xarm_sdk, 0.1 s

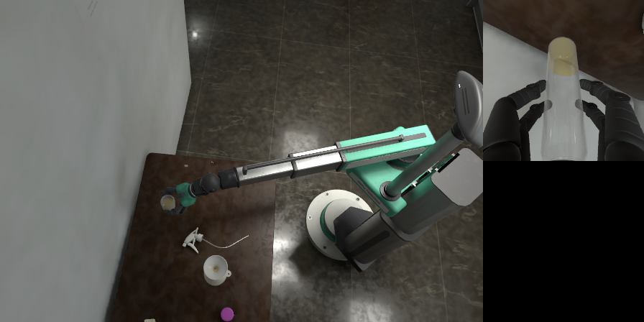R 486 937 188, 35 65 -68, -94 25 -24, 45, tips 19 -31 146, 18 30 146, -18 26 146, -18 -27 146. Camera -42 1083 1667, 30 -31 -90, -62 -79 6
arm.set_servo_cartesian([486.0, 936.9, 188.3, -160.3, 43.8, -91.0])
arm.set_gripper_position(305)
arm.move_thumb(18.6, -31.2, 146.2)
arm.move_index(18.4, 30.1, 146.4)
arm.move_middle(-18.4, 26.3, 145.9)
arm.move_ring(-18.4, -27.1, 145.8)

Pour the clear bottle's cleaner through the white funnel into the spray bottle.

arm.set_servo_cartesian([459.7, 934.3, 189.3, -151.9, 39.7, -82.4])
arm.set_gripper_position(206)
arm.move_thumb(18.4, -13.6, 141.3)
arm.move_index(18.4, 4.2, 138.6)
arm.move_middle(-18.4, 4.0, 138.4)
arm.move_ring(-18.4, -4.2, 138.3)
